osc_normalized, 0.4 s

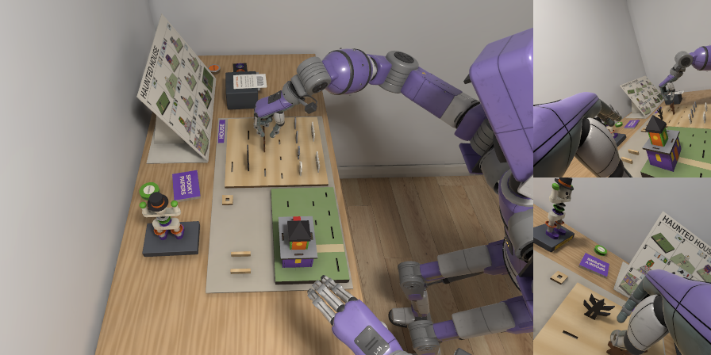R 657 -276 132, 5 2 -100, 100 -3 5, 4, tips 15 33 124, 16 61 125, 6 43 74, -10 40 66. L 498 248 230, 12 -57 -82, -70 53 -47, 96, tips 15 12 123, 21 -106 124, 4 -106 125, -13 -107 122. Base. Camera 629 485 887, 2 -62 -78, -100 -4 0

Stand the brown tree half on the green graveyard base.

[0.059, -0.245, -0.140, -0.033, -0.011, -0.023, 0.90, 0.000, 0.000, 0.000, 0.000, 0.000, 0.000, 0.000, 0.000, 0.000, 0.000, 0.000, 0.000, 0.000, 0.000, 0.000, 0.000, 0.000, 0.000, -1.00, 0.000, 0.000, 0.000, 0.000, 0.000, 0.000, 0.000, 0.000, 0.000, 0.000, 0.000, 0.000, -0.002, 0.001, -0.001]
